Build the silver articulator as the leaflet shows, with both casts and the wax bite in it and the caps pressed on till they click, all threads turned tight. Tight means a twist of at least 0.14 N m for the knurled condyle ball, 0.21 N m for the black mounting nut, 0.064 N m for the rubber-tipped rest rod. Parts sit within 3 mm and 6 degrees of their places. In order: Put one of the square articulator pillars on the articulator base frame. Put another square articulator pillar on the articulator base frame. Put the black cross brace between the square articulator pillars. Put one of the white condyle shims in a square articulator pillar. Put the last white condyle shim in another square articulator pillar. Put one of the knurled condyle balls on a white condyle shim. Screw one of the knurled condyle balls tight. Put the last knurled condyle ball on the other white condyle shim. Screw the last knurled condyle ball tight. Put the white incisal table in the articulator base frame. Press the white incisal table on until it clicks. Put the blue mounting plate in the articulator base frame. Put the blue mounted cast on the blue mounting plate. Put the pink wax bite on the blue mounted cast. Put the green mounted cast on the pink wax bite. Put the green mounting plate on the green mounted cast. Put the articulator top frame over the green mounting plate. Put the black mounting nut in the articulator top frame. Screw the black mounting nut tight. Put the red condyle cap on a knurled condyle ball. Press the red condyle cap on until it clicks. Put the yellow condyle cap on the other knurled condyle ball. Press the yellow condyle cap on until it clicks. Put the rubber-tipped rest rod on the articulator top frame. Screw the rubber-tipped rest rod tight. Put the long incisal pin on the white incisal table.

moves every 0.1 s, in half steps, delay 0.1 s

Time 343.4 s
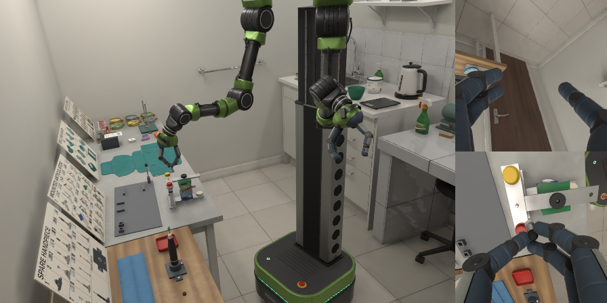C523 R424673627500600499598500518000t500491645i512511647m488502644e507621685 L582619503492579439580469449067t500542645i512458647m488459647e596628614

hold
R494502500501498499500
R480504502505484490500
R464508506511470482500 L503498503
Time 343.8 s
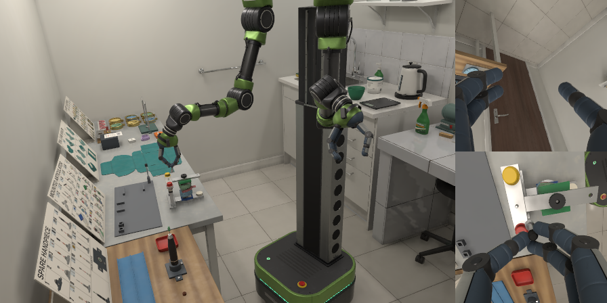C523 R423674627502600501598498520000t500491645i512511647m488502644e506621685 L582619503492579439580469449067t500542645i512458647m488459647e596628614

R460520507512464478500
R466536507511468479500
R480532505508478485500
hold
